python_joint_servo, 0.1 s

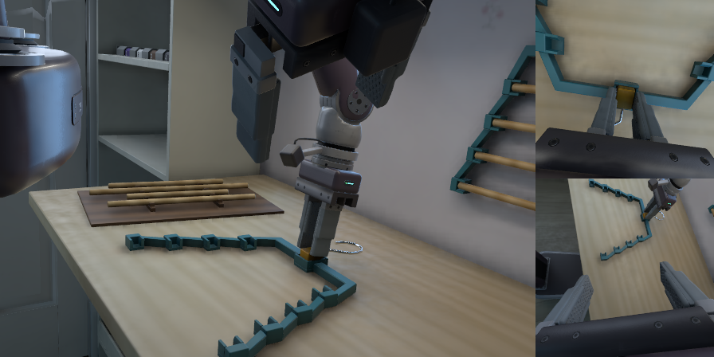R joints 38 5 24 132 56 51 -11, 303 -195 280, 23 64 -73, 92 10 38, 94. L joints -4 71 -1 82 4 37 9, 494 144 39, -16 -3 -99, -14 99 -1, 25. Torso joints 837. Base. Camera 131 -526 315, 37 90 -23, 93 -37 7
right.servo_j([0.665, 0.088, 0.424, 2.306, 0.978, 0.895, -0.187])
right.gripper.move(0.094)
left.servo_j([-0.077, 1.244, -0.019, 1.423, 0.078, 0.653, 0.152])
left.gripper.move(0.025)
torso.move(0.837)
base.move(0.000, 0.000, 0.000)

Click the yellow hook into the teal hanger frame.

right.servo_j([0.664, 0.089, 0.425, 2.305, 0.979, 0.895, -0.188])
left.servo_j([-0.077, 1.252, -0.018, 1.416, 0.077, 0.653, 0.152])
left.gripper.move(0.038)
